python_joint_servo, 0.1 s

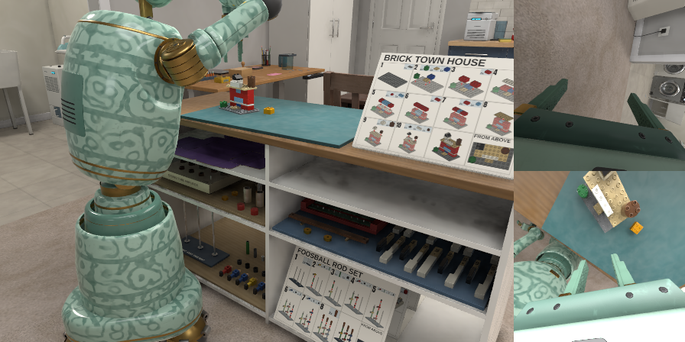R joints 137 9 -93 88 156 -114 52, 486 13 1008, 1 0 -100, 90 -44 1, 43. L joints -15 0 3 63 114 81 17, 18 392 361, -43 63 -64, -4 70 72, 110. Torso joints 162. Base. Camera -448 -1200 1148, 61 71 -36, 76 -66 -1
right.servo_j([2.389, 0.161, -1.624, 1.536, 2.717, -1.982, 0.905])
right.gripper.move(0.043)
left.servo_j([-0.254, 0.008, 0.056, 1.095, 1.998, 1.413, 0.301])
left.gripper.move(0.110)
torso.move(0.162)
base.move(0.000, 0.000, 0.000)

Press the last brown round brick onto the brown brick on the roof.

finish()
